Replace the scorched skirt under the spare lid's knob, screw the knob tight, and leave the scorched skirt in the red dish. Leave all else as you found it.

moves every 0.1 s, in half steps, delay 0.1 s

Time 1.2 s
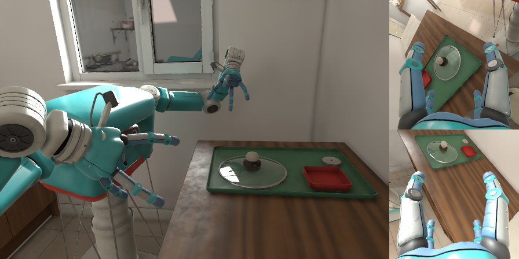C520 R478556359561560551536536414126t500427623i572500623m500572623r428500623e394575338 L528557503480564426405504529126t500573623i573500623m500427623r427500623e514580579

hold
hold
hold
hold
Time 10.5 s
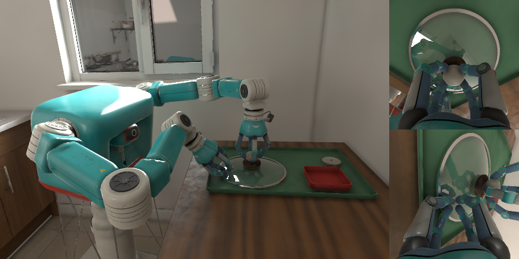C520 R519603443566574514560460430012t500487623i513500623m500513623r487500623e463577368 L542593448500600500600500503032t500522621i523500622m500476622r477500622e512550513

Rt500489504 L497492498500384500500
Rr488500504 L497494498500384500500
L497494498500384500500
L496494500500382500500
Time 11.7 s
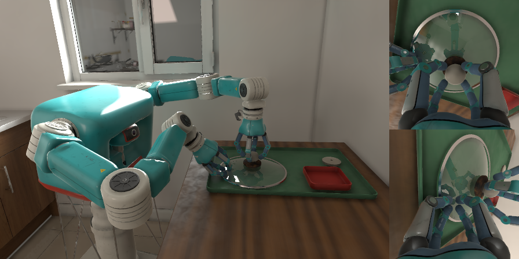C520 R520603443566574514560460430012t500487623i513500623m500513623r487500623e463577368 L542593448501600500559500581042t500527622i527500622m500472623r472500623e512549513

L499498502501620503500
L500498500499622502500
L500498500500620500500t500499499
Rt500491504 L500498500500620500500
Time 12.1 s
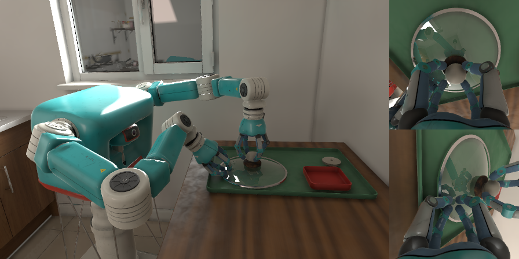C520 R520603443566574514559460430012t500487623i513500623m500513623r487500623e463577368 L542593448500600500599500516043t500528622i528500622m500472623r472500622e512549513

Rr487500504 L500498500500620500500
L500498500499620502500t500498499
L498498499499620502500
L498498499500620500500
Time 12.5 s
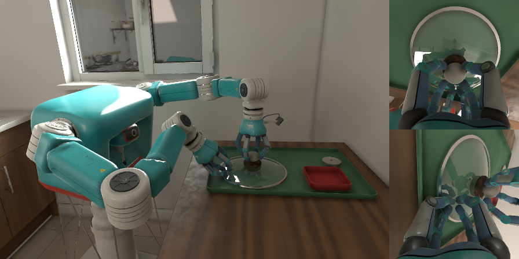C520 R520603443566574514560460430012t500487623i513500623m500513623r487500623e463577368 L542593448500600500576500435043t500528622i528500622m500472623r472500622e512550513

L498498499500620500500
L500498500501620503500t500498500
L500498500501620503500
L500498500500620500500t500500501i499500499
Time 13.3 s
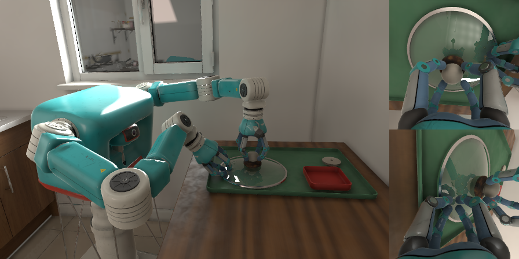C520 R520603443566574514560460430012t500487623i513500623m500513623r487500623e463577368 L542593448500600500422500438042t500527622i528500622m500472623r472500622e512550513

Rt500492503 L500498500500620500500i499500500
L498498499500620500500m500500499
L498498499501620503500
L500498500501620503500m500501499
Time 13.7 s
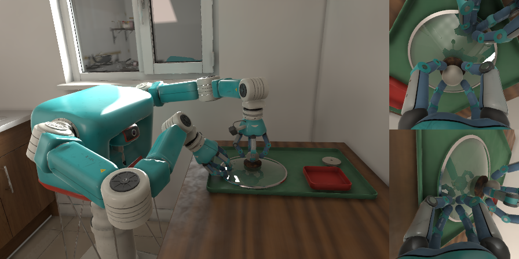C520 R520603443566574514560460430012t500487623i513500623m500513623r487500623e463577368 L542593448500600500402500522044t500527622i527500622m500470623r472500622e513551513

L500498500500608500500t500498501i498500501m500499500r502500501
Rt500493503 L499498502500592500500
L499498502500562500500t500498501i497500501r498500501
L498498499500528500500t500497501i496500501m500499501
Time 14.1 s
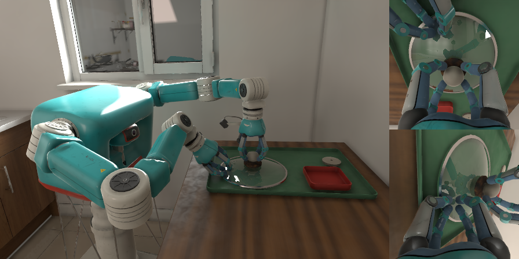C520 R520603443566574514559460430012t500487623i513500623m500513623r487500623e463577368 L542593448500600500445500584042t500525623i526500623m500470622r472500623e513551513

Lt500501500i499500500m500500501r502500499
Lt500492497i487500495m500514496r516500495
Lt500480490i472500484m500531486r532500484
Rt500494503 L500498500t500471482i462500471m500541472r543500470
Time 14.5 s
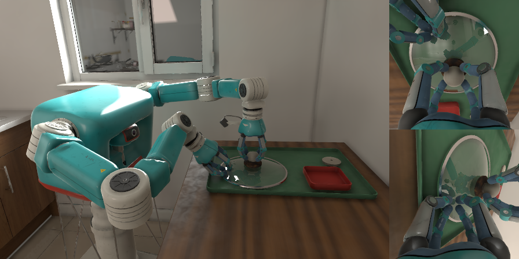C520 R520603443566574514560460430012t500487623i513500623m500513623r487500623e463577368 L542593448501600500447500585035t500521622i521500622m500472623r473500623e513551513

L500498500500496500500t500476484i464500473m500539474r541500471
R498510499 L498496499500472500500t500482490i472500483m500531483r534500481
R498506499r487500504 L499496497500440500500t500488495i480500490m500523490r526500488
L499496497500410500500t500491496i483500492m500519492r522500490
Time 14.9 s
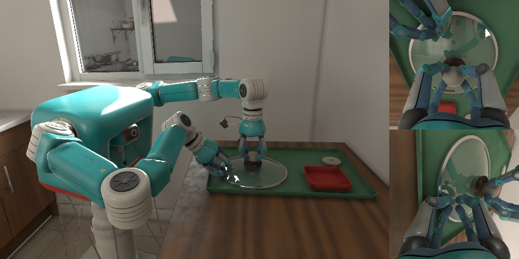C520 R520603443566574514560460430012t500487623i513500623m500513623r487500623e463577368 L542593448500600500436500577032t500519621i520500621m500474622r474500622e513551513

Rr487500504 L499496497500392500500t500491496i484500492m500518493r521500491
L500496496500382500500t500491496i484500492e496506491
Rt500495502r488500504 L502496497501380498500t500492496m500517493r520500491
L502498497499380497500i485500493r520500492
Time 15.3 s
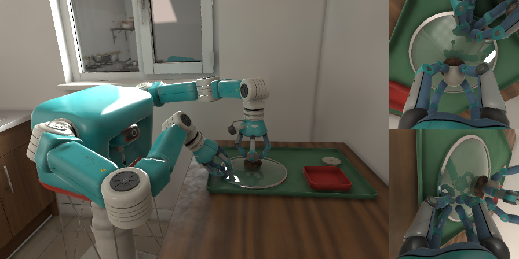C520 R520603443566574514560460430013t500486624i513500623m500513623r486500624e463576368 L542593447499600500400499508033t500520621i520500622m500473622r474500623e512551511

Rr489500504 L503498499499380497500t500491496i484500492m500518493r521500491
L503496499498380499500
Rt500496501 L503496499501380498500
L503496502501380498500
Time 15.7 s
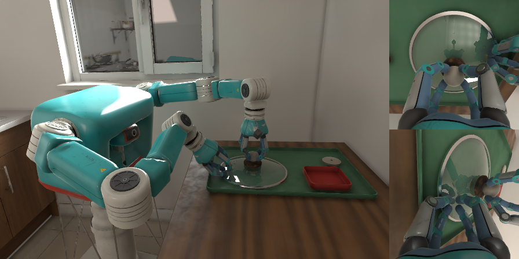C520 R520603443566574514560460430013t500486624i513500623m500513623r486500624e463576368 L543593447500600500439500421033t500520621i521500622m500473622r474500623e511551511

L503496502501380498500
Rr490500503 L502498504500378500500
Rt500497501 L501496503501380498500
L501496503501380498500
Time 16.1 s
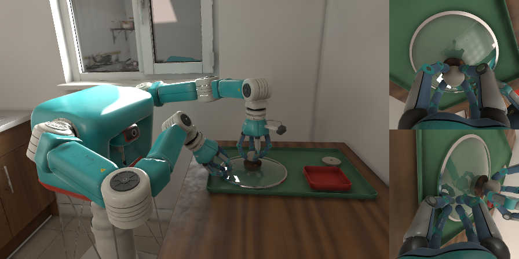C520 R520603443566574514560460430013t500486623i513500623m500513623r486500623e463576368 L544593447499600500522500403033t500520621i521500622m500473622r474500623e511550511

L500496504499382497500
Rt500498501 L498496503499380497500
L498498503501380498500
L496496502500380500500
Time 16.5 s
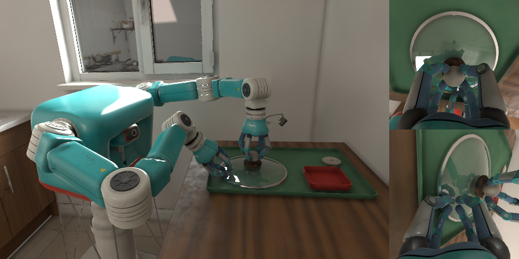C520 R520603443566574514560460430013t500486623i513500623m500513623r486500623e463576368 L544593448500600500584500445033t500520621i521500622m500473622r474500623e512550512

Rr491500503 L495496504500380500500t500490495i482499491m500520491r523499490
Rt500499501 L495498504500380500500t500488494i480499489m500522490r525499488
Rr491500504 L494496501501380498500i479499489r525499488
L494496501501380498500i480499489r525499488
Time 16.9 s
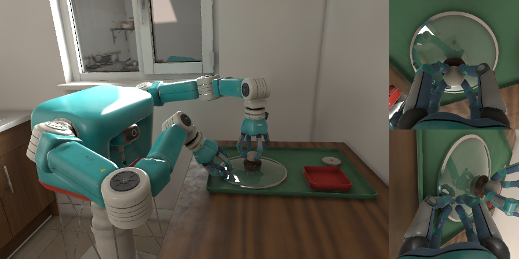C520 R519603443566574514560460430013t500486623i513500623m500513623r486500623e463576368 L543593449500600499596500529033t500520621i521500622m500474622r474500623e513550514

Rr492500504 L494496501500380500500i480499489r525499488
Rt500499501 L496496500500380500500
L494496499500382500500t500491496i484499493m500517493r520499492e500504500
L495496497500398500500t500497499i494500498m500506498r507500498
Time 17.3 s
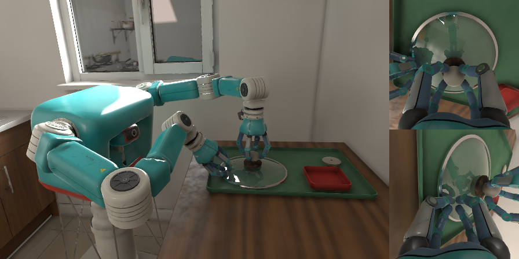C520 R519603443566574514560460430013t500486624i513500623m500513623r486500624e463576368 L543592449500600500538500592033t500520621i520500622m500474622r474500623e513549514

L497496498500428500500t500501500i501500500m500499500r499500500
Rr492500503 L497498498500486500500t500502500i502500500m500498500r498500500
Rt500499500 L498498499500542500500t500503500i503500500m500497500r497500500
L500498500502586501500t500503500i504500500m500496500r497500500
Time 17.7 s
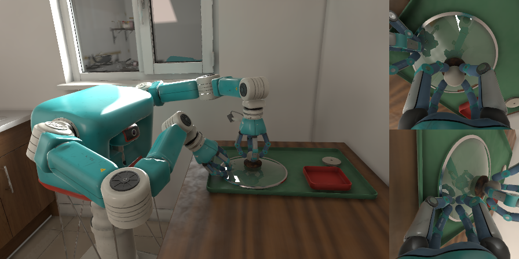C520 R520603443566574514560460430013t500487624i513500623m500513623r486500624e463576368 L542592448500600500507500600038t500523622i522500622m500471623r471500623e513549514

L500498500502610501500t500503500m500498500
L500498500499618502500m500501500r499500499
L500498500499620502500r501500500
L500498500500620500500r501500500
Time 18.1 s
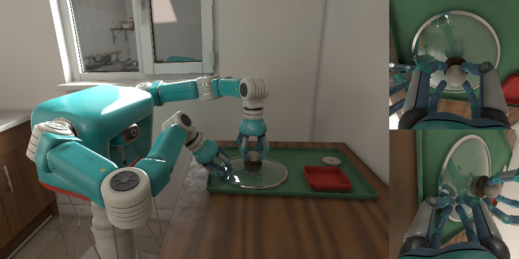C520 R520603443566574514560460430012t500487623i513500623m500513623r487500623e463576368 L542592448500600500576500566043t500526622i526500622m500470623r469500623e512550513

L498498499500620500500t500499499r501500500
Rr491500503 L498498499499620502500
L498498499499620502500
L498498499500622500500t500497499
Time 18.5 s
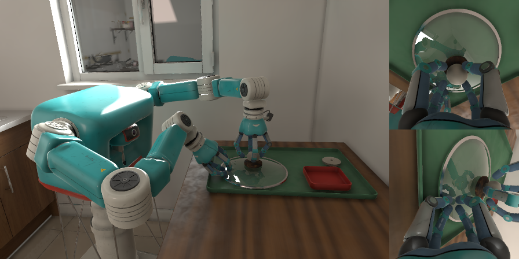C520 R520603443566574514560460430012t500487623i513500623m500513623r487500623e463576368 L542592448500600500596500473044t500528622i526500622m500471623r470500623e513550513

Rt500499501 L498498499500622500500t500496499
L497498498501622503500
L497498498501620503500t500495499
L496498500500620500500t500495499
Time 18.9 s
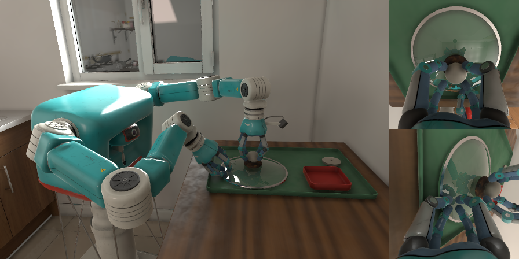C520 R519603443565574514560460430012t500487623i513500623m500513623r487500623e463576368 L542592448500600500540500408043t500528622i526500622m500471623r470500623e512550513

L497498501500620500500t500495499
Rt500499500 L499498502499620502500
L497498501501620503500t500496498
Rr491500503 L497498501502622501500
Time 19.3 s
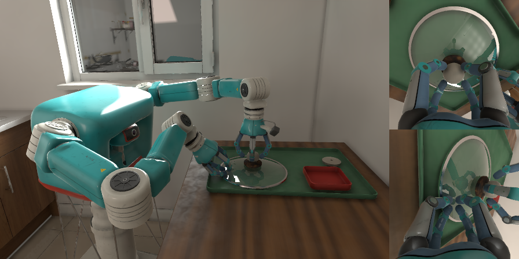C520 R519603443565574514560460430012t500487623i513500623m500513623r487500623e463576368 L543593448500600500465500406041t500525622i527500622m500471623r470500623e512550513

L498498499500622500500i498500499
L500498500499620502500
L502498501499620502500t500499500
L500498500500620500500
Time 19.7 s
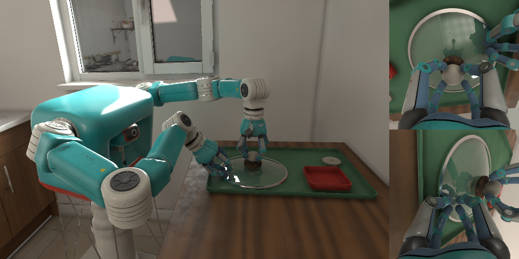C520 R520603443566574514560460430012t500487623i513500623m500513623r487500623e463577368 L542593448500600500405500468039t500523620i526500622m500471623r470500623e512551512

Rt500498501 L499498502500620500500t500500501
L499498502502620501500t500500501
L500498500501618503500t500501502i499500501m500503500r504500500
L500498500499600502500t500504502i503500502m500504501
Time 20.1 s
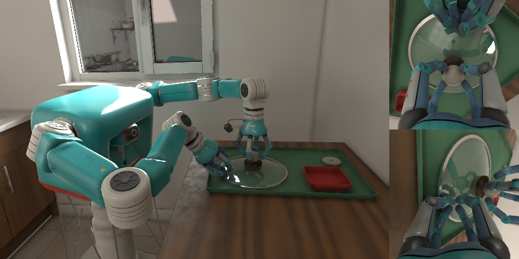C520 R520603443566574514560460430012t500487623i513500623m500513623r487500623e463577368 L542593448500600500421500561039t500524622i525500622m500471623r470500623e512551512

L500498500500576500500r505500500
L500498500500544500500m500501500r505500500
L498498499500516500500m500499500r505500500
Lt500493498i490500497m500510497r509500497
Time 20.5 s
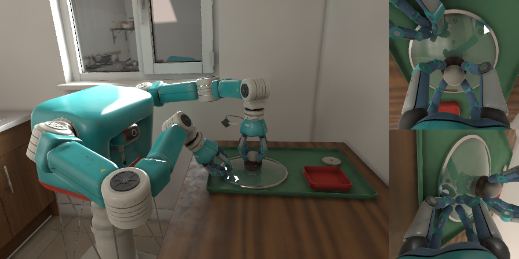C520 R520603443566574514560460430012t500487623i513500623m500513623r487500623e463577368 L543593448500600500448500585041t500527623i528500623m500473623r473500623e512551512

Lt500487495i481500492m500519492r517500492
Lt500482492i475500488m500526487r524500487
Rr490500503 L497496501500496500500t500489495i483500493m500520491r519500491
Rr490500504 L497496501500472500500t500491496i486500494m500517493r516500493
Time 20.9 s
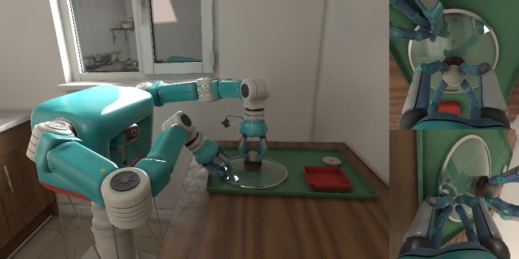C520 R520603443566574514560460430012t500487623i513500623m500513623r487500623e463577368 L543593448500600500448500585034t500523622i523500622m500476622r476500622e512551512

L498496499500440500500i485500494m500518492r517500493
L498496499501410498500t500489495i483500492m500521490r519500491
L498496499501390498500m500520491
L497496501500382500500
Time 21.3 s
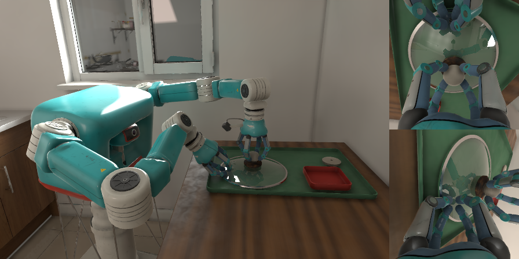C520 R520603443566574514560460430012t500487623i513500623m500513623r487500623e463576368 L543593448500600501413500550034t500523622i523500622m500475623r476500622e512551512

L497496501498380499500t500491497i487500495m500517493r516500493
L499496502499380497500t500490496i485500494m500518492r517500493e503504502
L500496500501380498500t500489495i483500492m500521490r519500491
L498496499500378500500t500490496i485500494m500518492r517500493
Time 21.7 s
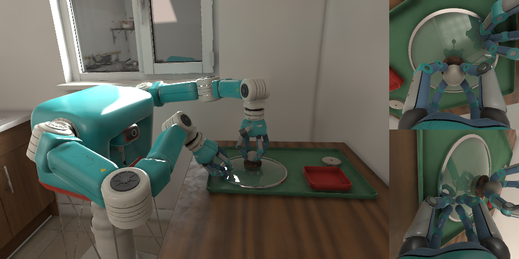C520 R520603443566574514560460430012t500487623i513500623m500513623r487500623e463577368 L543593448500600500411500455034t500523622i523500622m500475623r476500622e512551512

L497496501501378498500t500491497i486500495m499517493r516500494
L497496501501380498500t500491496i485500494m499519492r517500493
Rr490500504 L497496501501380498500t500489495i482500492m499521490r519500491
L497496501498380499500t500487494i480500491m499523489r521500490
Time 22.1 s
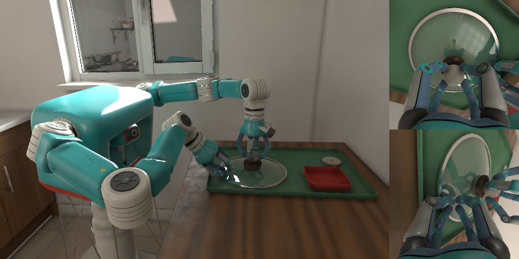C520 R519603443565574514560460430012t500487623i513500623m500513623r487500623e463577368 L543593448500600500468500405034t500523622i524500622m500475623r476500623e512551512

Rt500498502 L498496499498380499500t500486494i479500490m499524488r522500489
L498496499500380500500m499524488
L497496498501378498500m499524488
Rt500497501 L496496500501380498500
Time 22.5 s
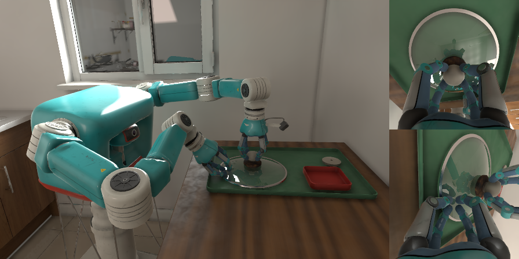C520 R519603443566574514560460430011t500488624i513500623m500513623r487500623e463577368 L543593448500600500553500415034t500523622i523500622m500476623r476500622e512550513

L496496500500380500500
L497496498500380500500
L497496498500380500500
Rt500497501 L497496498500378500500e499504497
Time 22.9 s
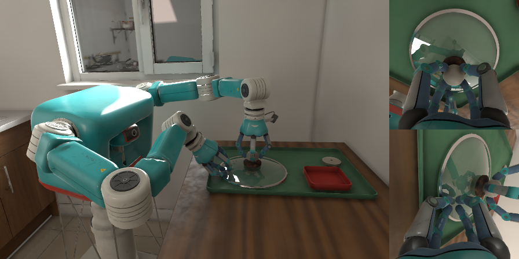C520 R519603443565574514560460430012t500487623i513500623m500513623r487500623e463577368 L543593448500600500599500488034t500523622i523500622m500476623r476500622e512550513

L497496498501380498500
L497496498501380498500
Rt500497501 L497496498499380497500
L498496499498380499500
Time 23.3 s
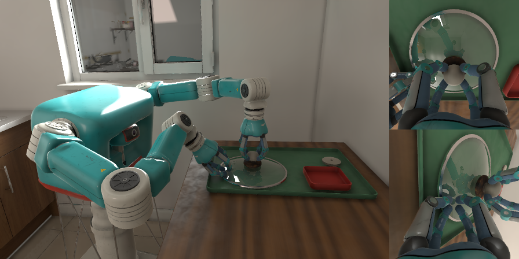C520 R519603443566574514560460430012t500487623i513500623m500513623r486500623e463576368 L543593448500600500573499569034t500523622i523500622m500476623r476500622e512550512

L498494499500382500500t500489495i484500493m499518492r517500493
L498496499500400500500t500496499i494500498m500506498r506500498
L498496499500428500500t500501500i501500500m500499500r499500500
L497496501500484500500t500502500i502500500m500498500r498500500
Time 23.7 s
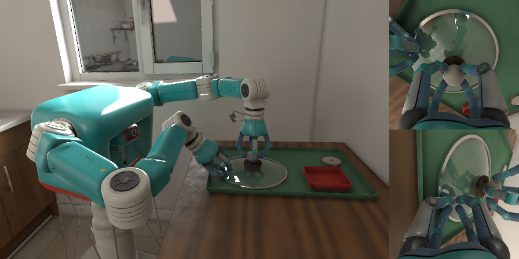C520 R520603443566574514560460430012t500487623i513500623m500513623r487500623e463576368 L543593448500600500498500600036t500524623i524500622m500475623r475500623e512549512

L497496501500542500500t500503500i503500500m500497500r497500500
L500498500500586500500t500503500i504500500m500497500
Rr491500503 L500498500500610500500i503500500r498500499
L500498500499618502500t500502500i503500500m500498500r499500500
